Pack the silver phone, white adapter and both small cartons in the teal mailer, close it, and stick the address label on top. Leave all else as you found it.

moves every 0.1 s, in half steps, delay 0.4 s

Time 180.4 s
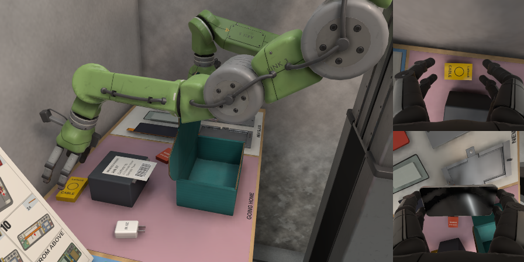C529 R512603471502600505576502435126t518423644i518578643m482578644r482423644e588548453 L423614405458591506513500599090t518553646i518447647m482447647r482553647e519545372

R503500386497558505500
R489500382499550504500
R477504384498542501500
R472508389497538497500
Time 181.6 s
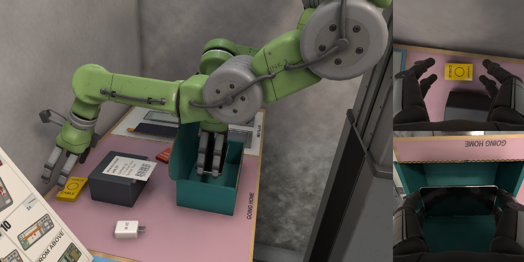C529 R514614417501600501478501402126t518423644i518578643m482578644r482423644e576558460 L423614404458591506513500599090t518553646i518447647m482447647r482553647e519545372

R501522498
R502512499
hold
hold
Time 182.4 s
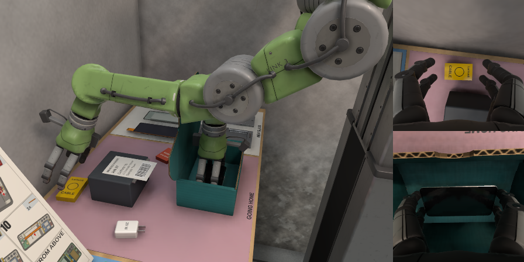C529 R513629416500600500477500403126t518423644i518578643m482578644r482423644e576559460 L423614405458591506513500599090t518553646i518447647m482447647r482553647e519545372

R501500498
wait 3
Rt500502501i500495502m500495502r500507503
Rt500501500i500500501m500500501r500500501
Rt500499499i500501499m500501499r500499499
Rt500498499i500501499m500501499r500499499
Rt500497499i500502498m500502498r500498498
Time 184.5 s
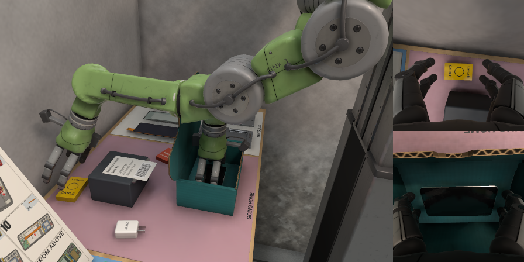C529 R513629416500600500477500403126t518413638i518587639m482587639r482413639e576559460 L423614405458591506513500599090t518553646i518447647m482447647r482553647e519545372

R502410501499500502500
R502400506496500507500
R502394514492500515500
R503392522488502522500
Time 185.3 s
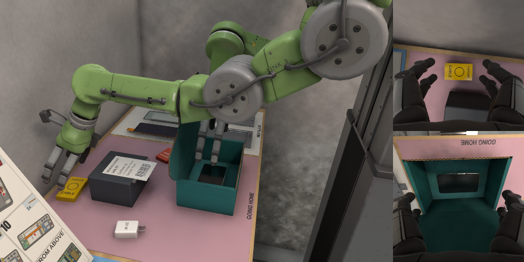C529 R513596419489599494477492403126t518413638i518587639m482587639r482413639e582555464 L423614404458591506513500599090t518553646i518447647m482447647r482553647e519545372

R472400544488506522500
R455416545488508516500
R437440547485512511500
R421476541481518500500
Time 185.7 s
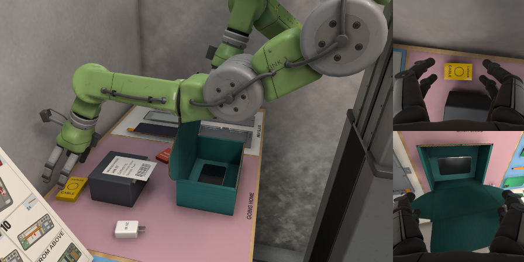C529 R511572427468593484479476405126t518413638i518587639m482587639r482413639e592549467 L423614405458591506513500599090t518553646i518447647m482447647r482553647e519545372

R412516533479522487500
R418552525480524475500
R429580520479528465500
R444596515482530455500
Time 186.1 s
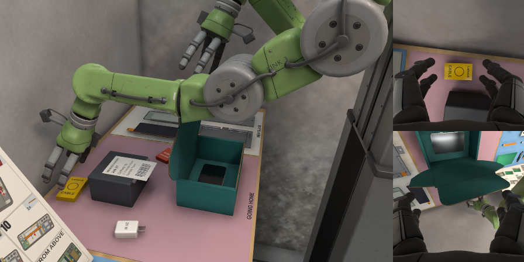C529 R498559436460589476473464411126t518413638i518587639m482587639r482413639e584550457 L423614405458591506513500599090t518553646i518447647m482447647r482553647e519545372

R455604512487528452500
R470610511493522450500
R486614510497512451500
R501614510502504453500
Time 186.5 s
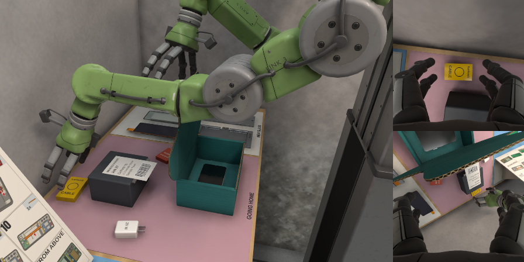C529 R482575440478592468447461424126t518413638i518587639m482587639r482413639e565552456 L422614405458591505513500599090t518553646i518447647m482447647r482553647e519545372

R512606511505500456500
R517588509506498465500
R517562507505500475500
R514534504504500486500
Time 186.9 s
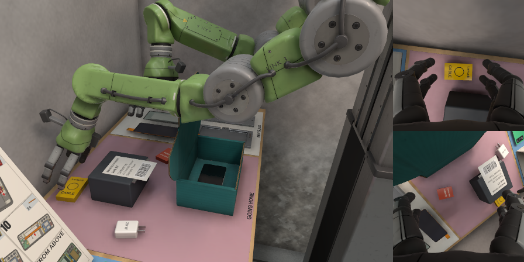C529 R479602443513593467428486432126t518413638i518587639m482587639r482413639e549552458 L423614405458591505513500599090t518553646i518447647m482447647r482553647e519545372

R507512502
R502500499500500500500
hold
hold
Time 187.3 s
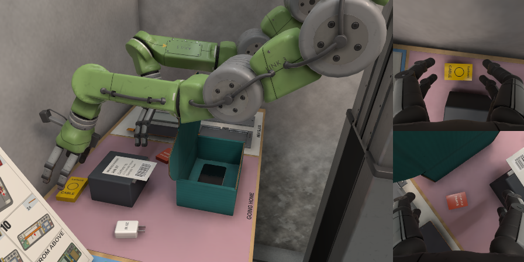C529 R482613445529591469427500431126t518413638i518587639m482587639r482413639e541551458 L422614405458591505513500599090t518553646i518447647m482447647r482553647e519545372

R502500499t500504503i500494504m500493504r500506504 L500510500
Rt500510507i500488508m500487508r500512508 L498522501
Rt500511507i500487507m500487507r500513507 L496534501
Rt500510505i500486504m500488504r500514504 L494538502500502500500
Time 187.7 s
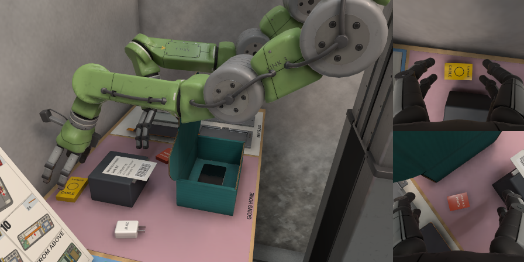C529 R482614445529591469427500431126t518413638i518587639m482587639r482413639e540551458 L423614405458591506513500599090t518553646i518447647m482447647r482553647e519545372

Rt500508502i500486501m500488501r500514501 L496538501
Rt500506501i500489500m500488500r500511500 L496532499
Rt500505500i500489500m500488500r500512500 L498522499
Rt500505500i500487500m500488500r500512500 L500514500
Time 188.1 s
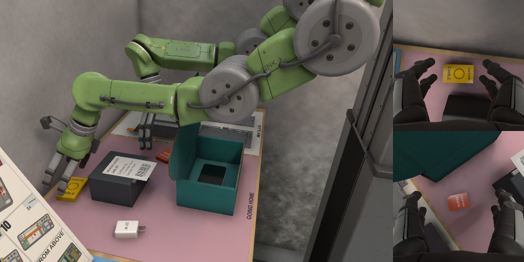C529 R482614445529591469427500431126t518426646i518570646m482571647r482430647e540551458 L421622405459591506514500599090t518553646i518447647m482447647r482553647e517546372

Rt500510500i500487500m500488500r500512500
Rt500511500i500487500m500488500r500512500
Rt500510500i500494500m500495500r500505500
Rt500509500i500495500m500495500r500505500
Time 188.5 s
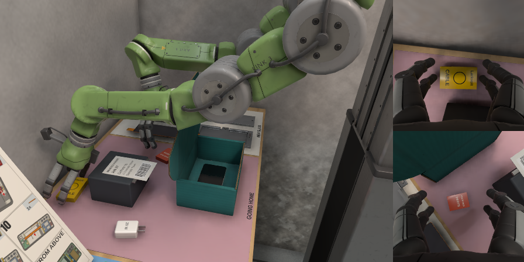C529 R482614445529591469427500431108t518433647i518557646m482557647r482443647e540551458 L420627405459591506514500599090t518553646i518447647m482447647r482553647e515546373

Rt500509500m500496500r500503500
Rt500510500r500503500
Rt500501500i500493500m500494500r500507500
Rt500499500i500499500m500499500r500501500 L504498499
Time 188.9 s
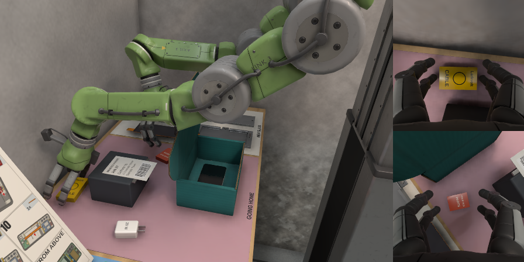C529 R482614445529591469427500431084t518446647i518546646m482547647r482453647e540551458 L421627405459591506514500599090t518553646i518447647m482447647r482553647e515546373

hold
Rt500505500i500496500m500495500r500504500
Rt500502500i500502500m500501500r500499500 L502498499
Rt500502500i500499500m500498500r500502500
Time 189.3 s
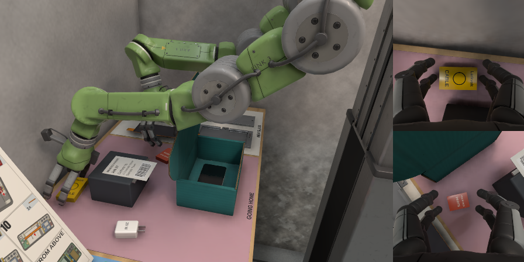C529 R482614445529591469427500431073t518452647i518541646m482542647r482458647e540551458 L421627405459591506514500599090t518553646i518447647m482447647r482553647e515546373

Rt500501500i500503500m500503500r500497500 Lt500493500i500505500m500505500r500495500
Li500510500m500511500r500489500
Lt500495500i500510500
Li500504500m500504500r500496500
Li500503500m500499500r500501500
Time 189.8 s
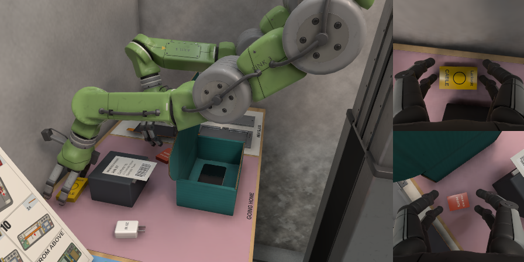C529 R482614445529591469427500431071t518455647i518542646m482541647r482459647e540551458 L421627405459591506514500599090t518553646i518447647m482447647r482553647e515546373

Lt500499500
Lt500497500
Lt500496500
Lt500498500i500505500m500505500r500495500
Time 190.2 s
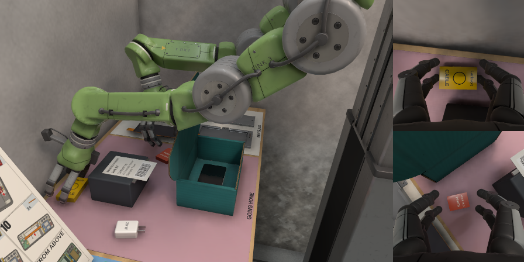C529 R482614445529591469427500431072t518456647i518543646m482543647r482456647e540551458 L421627405459591506514500599074t518547647i518457647m482452647r482547647e515546373

Lt500496500i500509499m500509500r500491500
Lm500509500r500491500
Lt500495500i500508499m500511499r500489499
L502496499t500501500i500493501m500504500r500496500
L504492499m500505500r500495500
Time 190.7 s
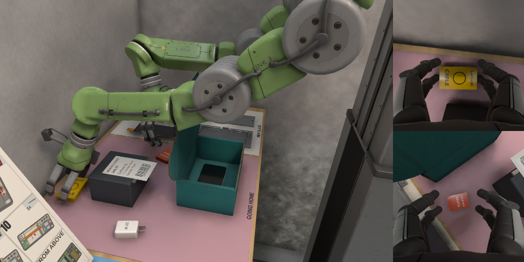C529 R482614445529591469427500431072t518456647i518543646m482543647r482456647e540551458 L421627405459591506514500599065t518543647i518462647m482454647r482546647e515546373

L506482498
L508472498m500506500r500494500
L508460500m500507499r500493499
L512452498m500508499r500492499
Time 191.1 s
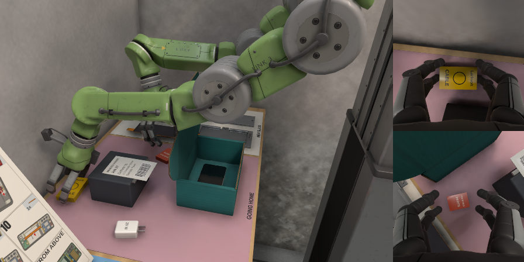C529 R482614445529591469427500431072t518456647i518543646m482543647r482456647e540551458 L421626405459591506514500599064t518541647i518461647m482454647r482546647e515546373

L510452499m500509499
L508464500r500491500
L504478499m500510500r500490500
Lr500489500
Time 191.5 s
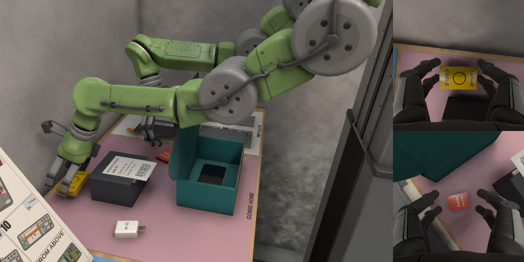C529 R482614445529591469427500431072t518456647i518543646m482543647r482456647e540551458 L423617405458591506514500599068t518542647i518458647m482454646r482546646e519546372

Lm500511500
Lr500488499
Lm500512499
Lm500513499r500487499
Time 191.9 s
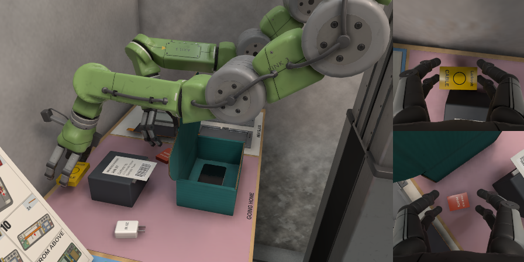C529 R482614445529591469427500431072t518456647i518543646m482543647r482456647e540551458 L423614404459591506514500599068t518542647i518458647m482454646r482546646e520545371

L506490500m500514499r500487499
L513476500501502502500r500486499
L525454501499506502500m500515499
L542432500498508501500r500485499
L556416499500510500500m500516499
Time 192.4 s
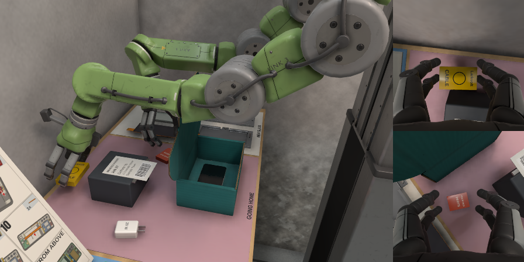C529 R482614445529591469427500431072t518456647i518543646m482543647r482456647e540551458 L423614404459591506514500599068t518542647i518458647m482454646r482545646e520545371

L568412498502508501500m500517499r500484499
L574412496502506501500r500483499
L579416497504506501500m500518499
L579418497504504501500r500482499
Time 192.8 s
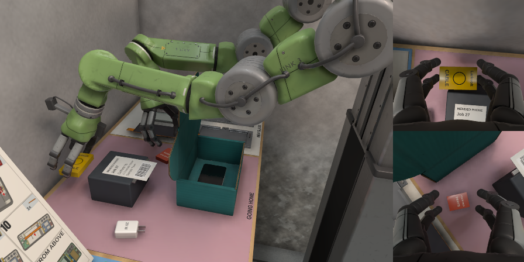C529 R482614445529591469427500431072t518456647i518543646m482543647r482456647e540551458 L429602405458590507518501598068t518542647i518458647m482455646r482545646e529544368

L580420496505502503500
L582420496505502503500m500519498r500481498
L586420495507502502500r500480498
L586422495509502501500m500520498e553490467
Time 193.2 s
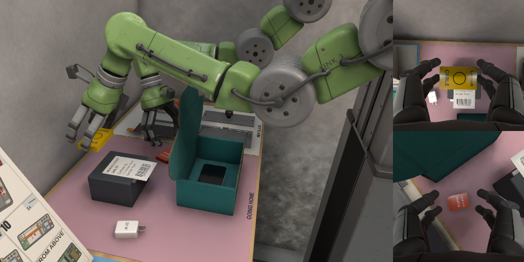C529 R482614445529591469427500431072t518456647i518543646m482543647r482456647e540551458 L445584404456589512523498597068t518542647i518458647m482455647r482545646e542542362

L588426494507500502500e546500467
Re498496501 L592434495507500502500m500521498r500479498e541512464
L597442495507500504500e537514457
L602462498m500522497r500478497
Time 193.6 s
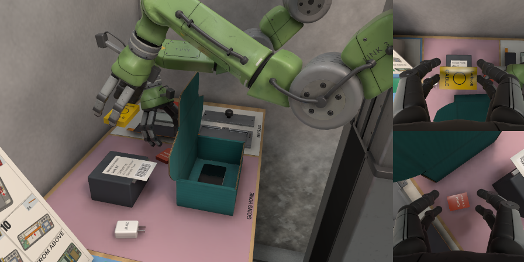C529 R482614445529590469427500431072t518456647i518543646m482543647r482456647e540551458 L463566403454587517525494597068t518542647i518458647m482455647r482545647e555539355

L609486500502500499500
L602512506499500496500m500523497r500477497
L591542510496498493500
L574570517493498492500r500476497
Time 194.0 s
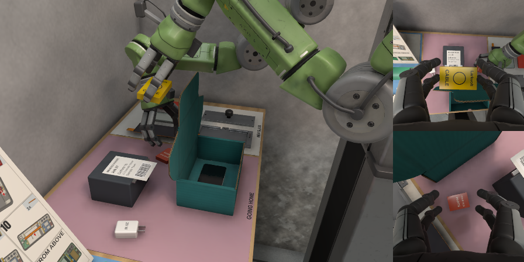C529 R482614445529590469427500431072t518456647i518543646m482543647r482456647e540552458 L482553403451584522525489596068t518542647i518458647m482455647r482545647e564540345

L557590522491500492500m500524496
L542600527492500494500r500475497
L532604530492500494500m500525496
L526604530494500495500m500525496
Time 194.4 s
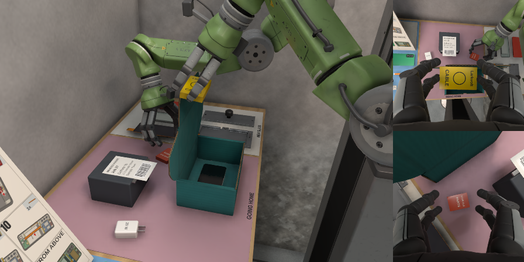C529 R482614445529591469427500431072t518456647i518543646m482543647r482456647e540552458 L503558404453586520524490597068t518542647i518458647m482455647r482545647e562539329

L523606528494498495500r500474496
L521604529494498495500m500526496r500473496
L515600527495500497500
L508592520496500499500
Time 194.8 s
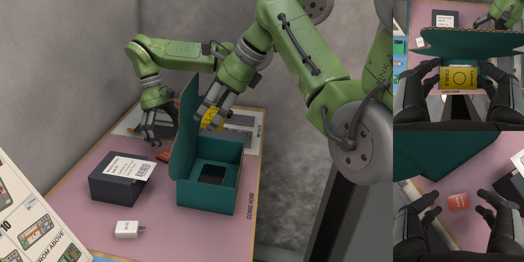C529 R482614445529591469427500431072t518456647i518543646m482543647r482456647e540552458 L511580410456589514523496597068t518542647i518458647m482456647r482545647e555545329

L502586512498500499500m500527496r500472496
L497576505m500527495
L494568502m500528495r500471495
L494556502
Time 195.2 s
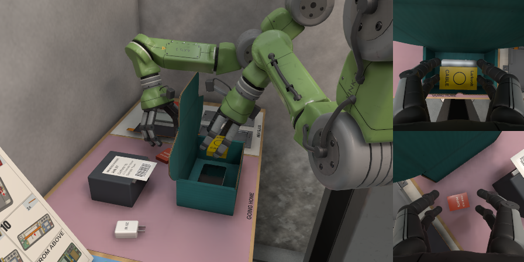C529 R482614445529591469427500431072t518456647i518543646m482543647r482456647e540552458 L514602415458590510522500598068t518542647i518458647m482456647r482545647e552551334

L496544501r500470495
L498530501m500529495
L499518498
L500508500r500469495
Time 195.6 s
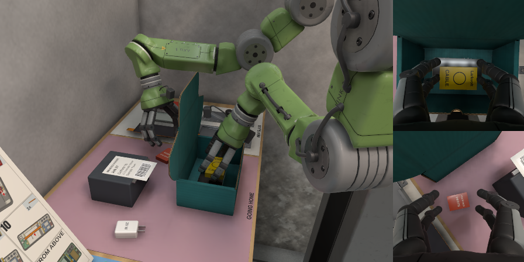C529 R482614445529591469427500431072t518456647i518543646m482543647r482456647e540552458 L513620417458590509522500598068t518542647i518458647m482456646r482545647e552554336

Lm500530494r500469494
hold
Lm500531494r500468494
hold
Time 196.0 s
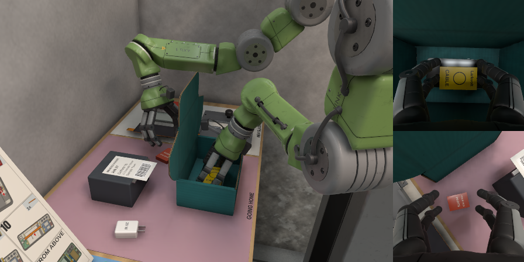C529 R482614445529591469427500431072t518456647i518543646m482543647r482456647e540552458 L512624417458590509522500598068t518542647i518458647m482456646r482545646e553555337

Lt500506500i500494499m500525496r500474496
Lt500512500i500488500m500519499r500480499
Lt500512500i500488500m500516500r500484500
Li500492500m500514501r500486501
Lm500512501r500488501
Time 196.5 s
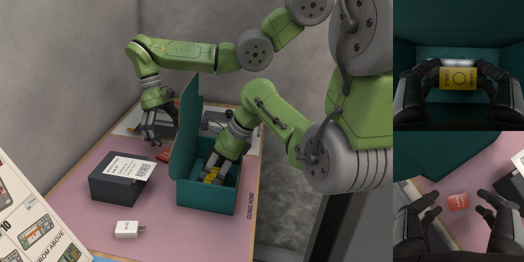C529 R482614445529591469427500431072t518456647i518543646m482543647r482456647e540552458 L512624417459591509522500598071t518544647i518457647m482455646r482544646e553555337

Lm500510501r500490501
Lm500509501r500493501
Lm500507501r500495501
Lm500505501r500497500
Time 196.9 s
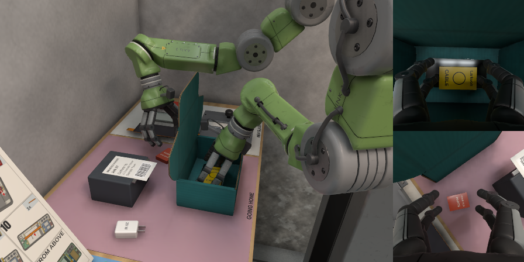C529 R482614445529591469427500431072t518456647i518543646m482543647r482456647e540552458 L512624417459591510522500598094t518555647i518445647m482454648r482545648e553555337

Lm500503501r500499500
Lm500502500r500501500
Lm500499500r500502500
Lm500498500r500503500
Lm500496500r500505500
Lm500495500r500506500
Lm500493500r500507499
Lm500491500r500508499
Lm500490500r500507499
Lm500490499r500503500
Lm500490499
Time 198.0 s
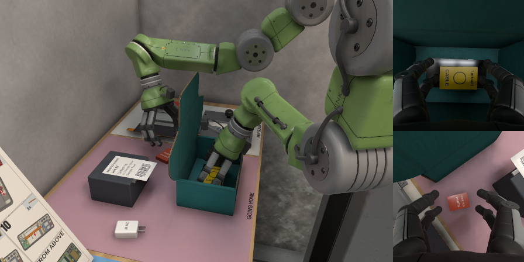C529 R482614445529591469427500431072t518456647i518543646m482543647r482456647e540552458 L512624417459591509522500598094t518555647i518445647m482452647r482551647e553555337

L503498495m500492499r500499500
L503490495m500495499
L506470498m500501500
L510446499m500504500
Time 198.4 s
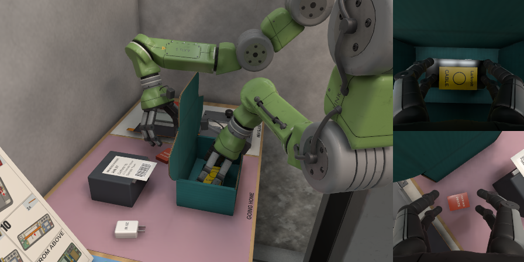C529 R482614445529591469427500431072t518456647i518543646m482543647r482456647e540552458 L512624417458591509522500598094t518555647i518445647m482444647r482557647e552555337

L511428495
L509418487499498498500
L506418471499494496500
L497424451500490492500
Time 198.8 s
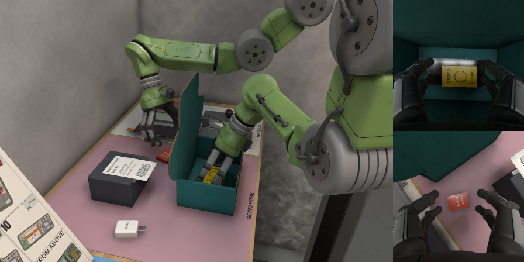C529 R482614445529591469427500431072t518456647i518543646m482543647r482456647e540552458 L513618417458590510522500598094t518555647i518445647m482441646r482556647e552554335

L487428431501486489500
L481432418500482487500e558476470
Re500500500 L479434410498480488500e571490487
Re500496500 L476436409498480488500e579500513
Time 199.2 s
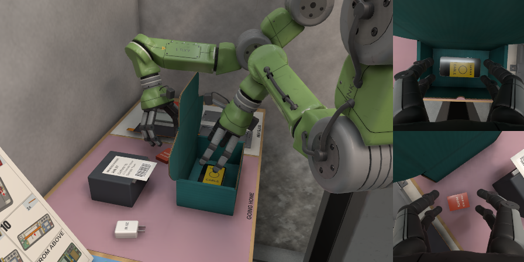C529 R482614445529591469427500431072t518456647i518543646m482543647r482456647e540552458 L513599409462592508517498598094t518556647i518445647m482444646r482556647e555549330

Re500494500 L471440411501476489500e582502542
L462444416504470493500e575496567
L447454422506462498500e549498585
Re500504500 L431468433506454505500e513508590
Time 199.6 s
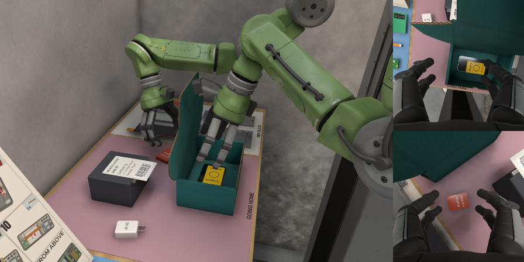C529 R482614445529591469427500431072t518456647i518543646m482543647r482456647e540552458 L509587392469595505505497600094t518556647i518445647m482444646r482556647e569546327

L420496449504456505500e473522575
Re500502500 L412524466499466504500e446534556
L413552481494484502500
L422574490489502499500
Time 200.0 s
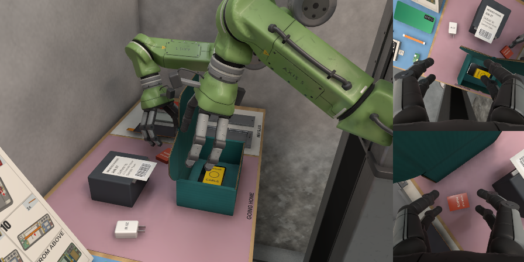C529 R482614445529591469427500431072t518456647i518543646m482543647r482456647e540551458 L498577376471596502479491597094t518556647i518445647m482444646r482556647e581546344

L429586494488516495500
L437592498489526491500
L442594501493530490500
L446590500496530489500
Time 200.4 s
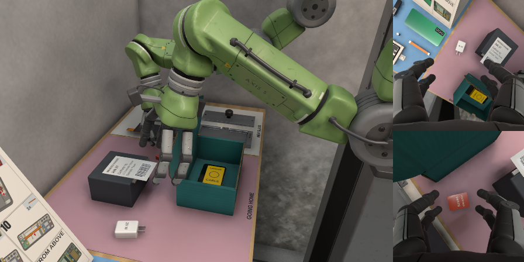C529 R482614445529591469427500431072t518456647i518543646m482543647r482456647e540551458 L480587371471596496466494594094t518556647i518445647m482444646r482556647e568553354

L456576499501526491500
L468554497503518495500
L482532497501510498500
L494512500
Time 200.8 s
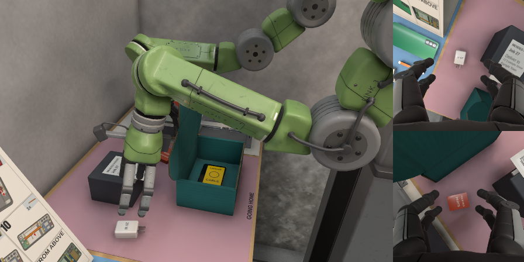C529 R482614445529591469427500431072t518456647i518543646m482543647r482456647e540551458 L466608371479598496488502599094t518556647i518445647m482444646r482556647e556557358

L500502500501502502500
hold
hold
R502508499e498490501 L502500499t500495500i500505500m500507500r500494500e500484500
